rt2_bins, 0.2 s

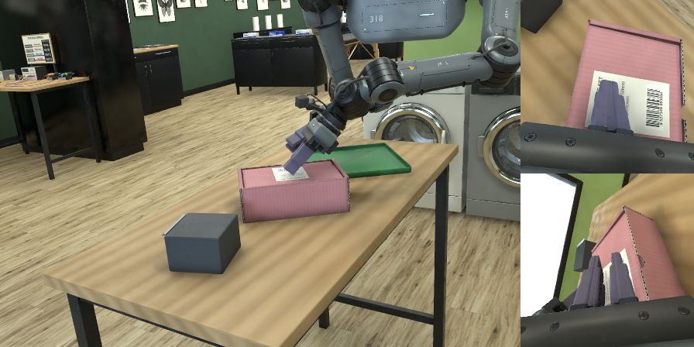R 403 -255 136, 69 -65 -31, -57 -23 -79, 13. L 517 -232 110, 26 -66 -71, -93 -37 0, 0. Base. Camera 1614 70 460, -90 -31 -30, -30 95 -9

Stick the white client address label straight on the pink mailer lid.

0 110 121 145 128 128 128 110 120 125 134 128 128 128 254 128 128 128
